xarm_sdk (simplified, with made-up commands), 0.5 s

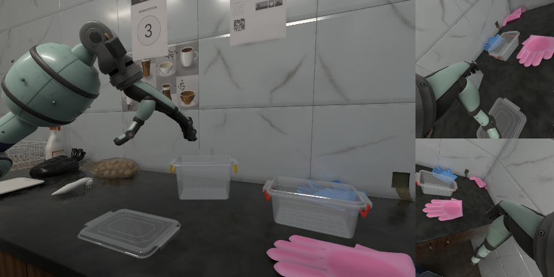R 446 77 1151, 0 0 -100, 100 0 0, 96, tips 15 -12 123, 21 106 124, 4 106 125, -13 107 122. L 361 483 1064, -2 -1 -100, -96 -29 2, 96, tips 16 36 106, 21 -129 107, 4 -131 108, -13 -131 104. Camera 298 60 1117, 38 92 -9, 93 -38 -1
right.set_servo_cartesian([446.2, 77.2, 1151.2, -180.0, 0.1, 90.0])
right.set_gripper_position(850)
right.move_thumb(14.9, -12.0, 123.1)
right.move_index(21.1, 105.6, 124.2)
right.move_middle(3.9, 106.3, 125.3)
right.move_ring(-12.6, 106.7, 121.6)
left.set_servo_cartesian([361.5, 483.2, 1063.6, 178.6, -0.3, -72.9])
left.set_gripper_position(850)
left.move_thumb(15.5, 36.1, 106.1)
left.move_index(21.1, -129.5, 106.7)
left.move_middle(3.8, -130.6, 108.0)
left.move_ring(-12.7, -130.6, 104.3)

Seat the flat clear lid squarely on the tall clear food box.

right.set_servo_cartesian([446.8, 76.9, 1151.3, -180.0, 0.1, 90.0])
left.set_servo_cartesian([313.9, 521.6, 985.0, 176.3, -0.2, -51.6])
left.move_thumb(15.0, 36.2, 106.8)
left.move_index(21.0, -129.5, 106.7)
left.move_middle(3.9, -130.8, 108.4)
left.move_ring(-12.6, -130.6, 104.2)
